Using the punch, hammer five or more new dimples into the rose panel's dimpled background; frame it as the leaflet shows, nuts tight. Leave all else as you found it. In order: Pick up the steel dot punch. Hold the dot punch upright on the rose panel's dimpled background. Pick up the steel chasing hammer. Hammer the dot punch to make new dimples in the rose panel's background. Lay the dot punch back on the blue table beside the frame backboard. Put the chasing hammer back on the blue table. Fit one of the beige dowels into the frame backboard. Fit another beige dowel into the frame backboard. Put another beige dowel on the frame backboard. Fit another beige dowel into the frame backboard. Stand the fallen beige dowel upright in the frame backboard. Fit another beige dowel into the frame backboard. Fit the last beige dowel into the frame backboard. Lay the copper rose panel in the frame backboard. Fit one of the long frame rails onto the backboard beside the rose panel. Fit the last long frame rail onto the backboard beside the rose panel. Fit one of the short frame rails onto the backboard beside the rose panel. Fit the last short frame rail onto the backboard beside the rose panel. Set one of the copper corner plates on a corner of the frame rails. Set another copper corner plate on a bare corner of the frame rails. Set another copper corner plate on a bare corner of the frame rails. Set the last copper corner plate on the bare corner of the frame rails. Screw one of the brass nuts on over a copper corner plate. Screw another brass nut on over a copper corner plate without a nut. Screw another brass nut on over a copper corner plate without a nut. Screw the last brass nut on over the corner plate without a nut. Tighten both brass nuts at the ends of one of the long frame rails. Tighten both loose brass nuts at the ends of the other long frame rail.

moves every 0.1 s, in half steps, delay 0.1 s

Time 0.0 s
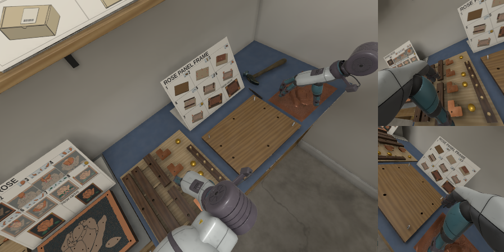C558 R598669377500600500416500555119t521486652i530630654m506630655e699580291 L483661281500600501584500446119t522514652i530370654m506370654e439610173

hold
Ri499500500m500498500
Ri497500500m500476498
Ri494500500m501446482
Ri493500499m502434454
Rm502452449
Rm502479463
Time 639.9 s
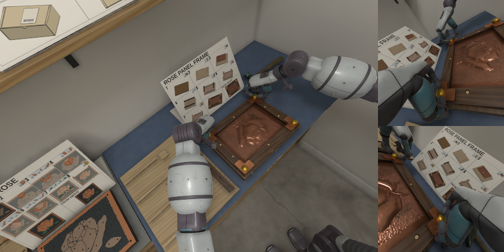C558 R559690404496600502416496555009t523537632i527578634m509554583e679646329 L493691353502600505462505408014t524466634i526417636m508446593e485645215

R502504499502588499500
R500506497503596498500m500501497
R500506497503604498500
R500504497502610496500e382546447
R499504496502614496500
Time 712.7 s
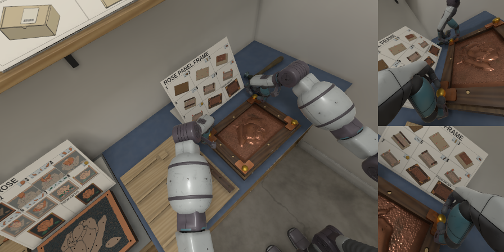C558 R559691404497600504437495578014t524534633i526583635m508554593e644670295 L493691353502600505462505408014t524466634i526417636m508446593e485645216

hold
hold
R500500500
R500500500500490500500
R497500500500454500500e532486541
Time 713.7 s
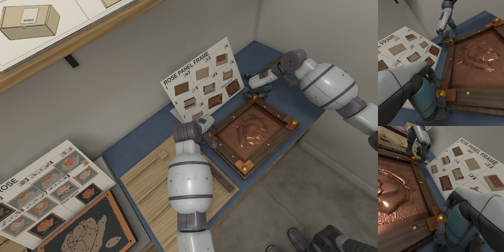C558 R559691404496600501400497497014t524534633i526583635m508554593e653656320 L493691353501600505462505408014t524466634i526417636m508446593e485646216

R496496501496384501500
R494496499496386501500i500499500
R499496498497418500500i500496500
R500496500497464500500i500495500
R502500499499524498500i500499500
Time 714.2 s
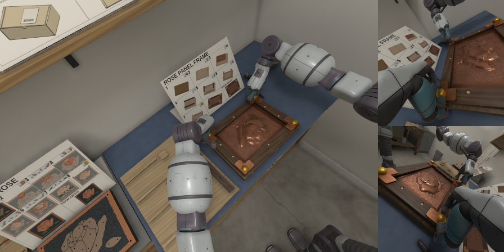C558 R558691404497600496433495426012t524534634i526579635m508554593e638636339 L492691353502600505462505408014t524466634i526417636m508446593e485646216

R501498502500580500500t500504499i500498499m500500499
R506500501500610500500t500507498i500497498m501500496
R506498501500618500500t501508498i501495498e566598400
R503496500501616502500t501506498m500500496
R502500499502612503500i501495498m500500496e518576393
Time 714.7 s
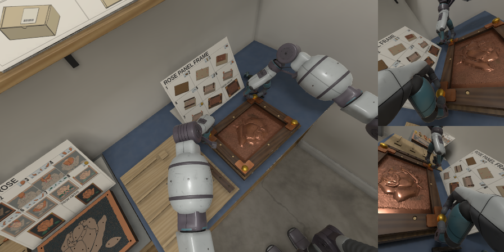C558 R559691404497600499400497509009t523537633i527578635m509554588e653657318 L493691353502600505462505408014t524466634i526417636m508446593e485646216

R503502498504608502500m500500496
R503504498503604500500t502504499i500497499m500500496e460556395
R503504498503602500500m500500496
R500504497503602498500
R499506496503600498500t502502500i500498500m500501498
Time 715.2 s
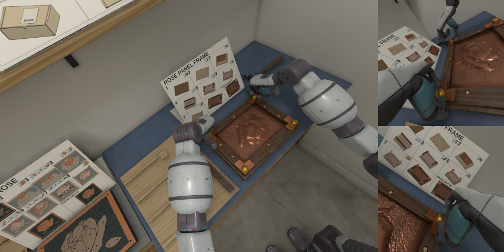C558 R560690404497600503451496587008t523538632i526578634m509554582e641670293 L493691353502600505462505408014t524466634i526417636m508446593e485645216

R499504496502594496500e419504450
R499504496502590496500m500501501e451492494
R500506497502588496500m500500502e473484527
R502506496500592497500e470474547
R499504496500596497500t500501500m500500502e456460559
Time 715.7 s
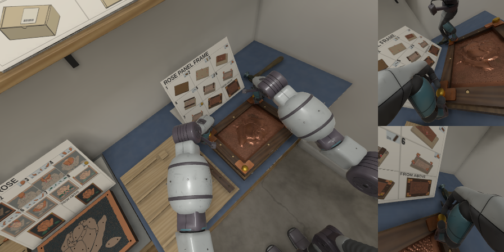C558 R560691403500600504533496594009t524538632i526579635m509555583e627668292 L493691353501600505462505408014t524466634i526417636m508446593e485646216

R495502496499602496500m500500501e447446576
R495502496499604496500e440434584
R499502498499574496500t500501500i500499500m500500499e452448560
Rt500499500i500499500
R502498499499470498500i500500499
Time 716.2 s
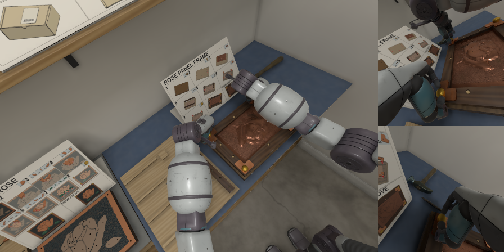C558 R560691403505600503586494551010t523537633i526580635m509555583e615656307 L492691353502600505462505408014t524466634i526417636m508446593e485645216

R503498500500416500500t501499500i500501500e605540495
R504500502500388500500
R502500503498384501500t500498500i500501500
R500502503500384503500i500501499e651510521
R500500503499384506500
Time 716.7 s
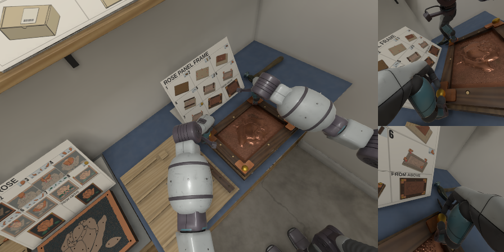C558 R560691404503600505510495599013t524535633i526582635m509555583e649663308 L493691353502600505462505408014t524466634i526417636m508446593e485645216

R500498503499388506500
R500496503499392506500
R500498503498398504500i500500501m500499504
R500498503498408504500m500499507
R500498503496414505500t500499500m500500507
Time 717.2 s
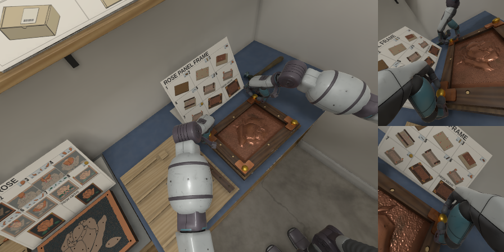C558 R559691404499600504424496564013t524535633i526582635m509554587e675652323 L493691353501600505462505408014t524466634i526417636m508446593e485645215

R500498503496416505500i500501500m500500505
R498496504496416505500m500500503
R497498502498416504500m500500502
R497498502497416502500
R496498501498414501500
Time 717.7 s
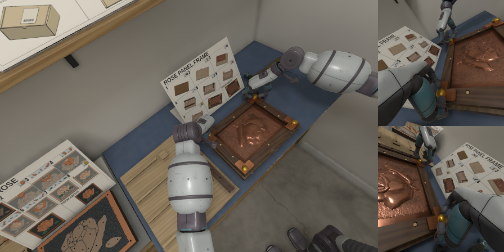C558 R559691404496600500400496491014t524534633i526583635m509554592e672638337 L493691353501600505462505408014t524466634i526417636m508446593e485645216

R494496499498408501500
R496498498497402500500
R497496500497412500500t500502500i500497500
R496496501499448498500t500500501i500495500
R497498500499498498500
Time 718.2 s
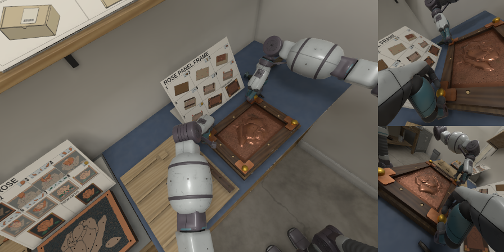C558 R558691404496600497433495426013t524534633i526581635m509554593e648626347 L492691353501600505462505408014t524466634i526417636m508446593e485645216

R503500500499552498500t500501500i500500499e567528486
R506500501499586498500t500504499i500499499m500500499
R507498500500596500500t501506498i501497499m500499496
R502496499501592502500t501506498i501496499e595550450
R500498500501588502500t501506498i501494498m500500496
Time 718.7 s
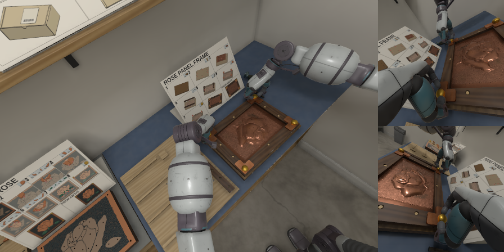C558 R559691404497600499401497486009t524537633i527578635m509553589e670637339 L493690353501600505462505408014t524466634i526417636m508446593e485645216

R500500500501584502500m500500496e558544450
R502502499502580503500m500500496
R503504498502580503500m500500496
R502504499503582500500m500500496
R502504499502582499500m500500496
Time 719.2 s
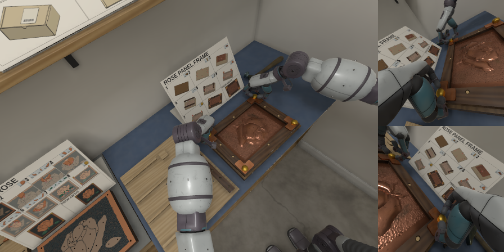C558 R559691404496600502419496559009t523537632i527578635m509554583e678648327 L493691353502600505462505408014t524466634i526417636m508446593e485646215

R502504499502588499500
R502504499502598499500m500501497
R502504496503608498500
R501504494502614496500
R498502494502616496500
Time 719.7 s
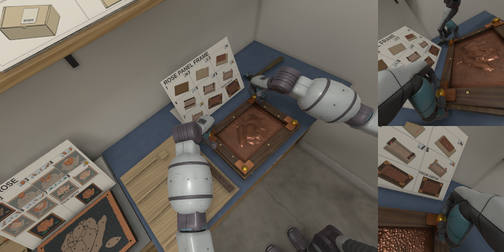C558 R560690404498600504498496600009t523537632i527578634m509555579e656662311 L493691353501600505462505408014t524466634i526417636m508446593e485646216

R496504495501616494500t502502500i500497499m500501500e350498474
R496506495501616494500m500501502
R496504495500616493500
R495504496500592493500t501501500i500499500m500500501
R493504498500548493500t499500500i500501500m500499498
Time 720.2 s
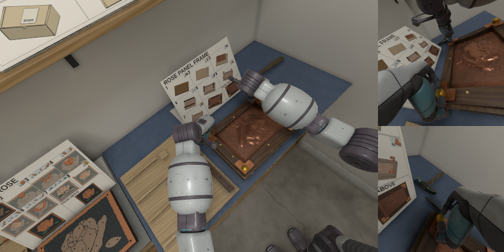C558 R560690403503600503584496555009t524537632i526578634m509556581e618657307 L493691353502600505462505408014t524466634i526417636m508446593e485645216

R499504498501488494500t499499500m500499498e515504507
R503504500500428497500i500501500
R506504501500394500500t500498500
R502498503501384502500t500498500i500501500e652530508
R500498503500384503500t500498500
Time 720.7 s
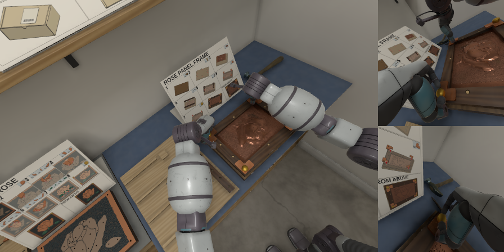C558 R560691404503600505537494593012t523535632i526580634m509555579e640662309 L493690353501600505462505408014t524466634i526417636m508446593e485646216

R498502501500384503500e650492529
R498500501498386504500
R501498502498390504500
R501498502499410506500
R501498502499450506500
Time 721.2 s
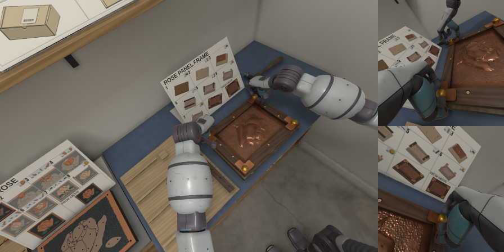C558 R560691404500600505443496582014t523534632i526581634m509555579e672655320 L493691353501600505462505408014t524466634i526417636m508446593e485645216

hold
R499500498498498504500
R500500500
hold
R501500502e480518480
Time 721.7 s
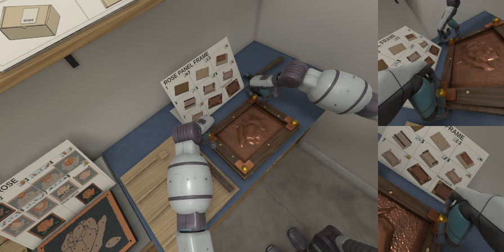C558 R559691404497600504437495578014t523534632i526581634m509555579e674654321 L493691353502600505462505408014t524466634i526417636m508446593e485646216

Re463534460
Rt501500500i500501500m500500504e454540454
R497500500e451536454
R498500501m500500505e449534453
Ri500501501m500500506e447530455
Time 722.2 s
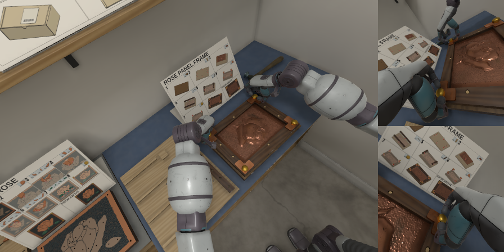C558 R559690404496600504437495578014t523534632i526582634m509555583e662663309 L493690353501600505462505408014t524466634i526417636m508446593e485645216

Rt500500501m500500507e444526454
R500500500t501500501m500500507e441524454
Re440520455
Ri499500500m500500503e438516456
Re447510465
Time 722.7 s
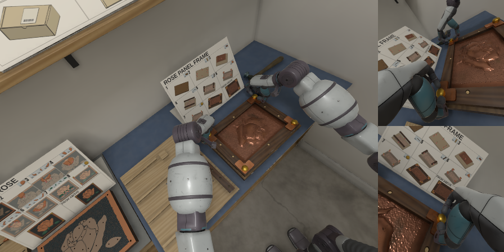C558 R559691404496600503437495578014t524534633i526582635m509554592e647669297 L493691353502600505462505408014t524466634i526417636m508446593e485646216

R500500500
hold
hold
hold
hold
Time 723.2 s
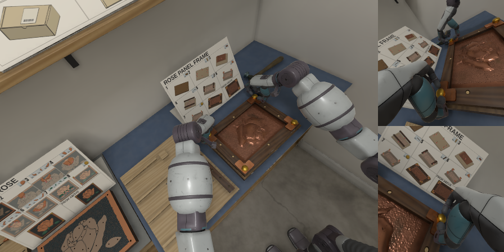C558 R560691404497600504437495578014t524534633i526582635m509554593e643670295 L493691353501600505462505408014t524466634i526417636m508446593e485645216

R497500500502458499500e532488536
R497500502502418499500
R502500506500398500500e552448601
R501500504497390502500
R497498502497386502500e493424609
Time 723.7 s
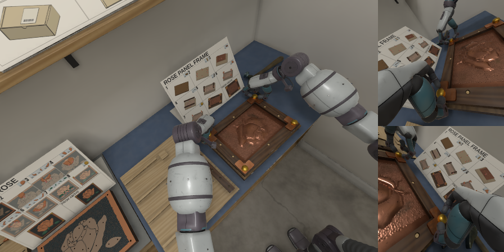C558 R559691404497600502402496518014t524534633i526582635m509554593e653660314 L493690353501600505462505408014t524466634i526417636m508446593e485645216

R496500501496384501500
R493498498496384501500
R496494501497386500500
R498496501497418500500i501496501
R500496500497464500500
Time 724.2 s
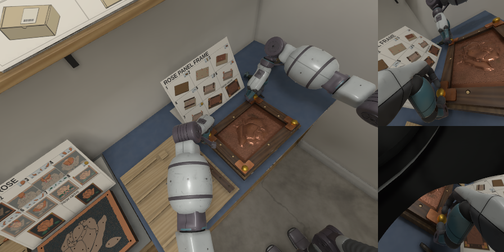C558 R558691404497600497430496428014t524533633i526582635m509554593e639637338 L493691353501600505462505408014t524466634i526417636m508446593e485645216

R502500499497524500500i501495500
R501498502500580500500t500503499i500499499
R506498501500610500500t500506498i500498498m500500497e575600413
R507498500501616502500t500508498i500496498m500499496
R504498502501616502500i501495498e544588394
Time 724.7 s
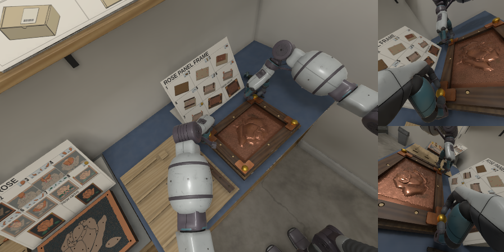C558 R559691404497600499401497487009t524537632i526578635m509554590e651653323 L493691353502600505462505408014t524466634i526417636m508446593e485646216

R503498500501612502500t501505499i501495498m500500496
R502500499504608502500m500500496e489568394
R503504498504604502500m500500496
R503504498503602500500m500500496
R502504499503602498500m500500496
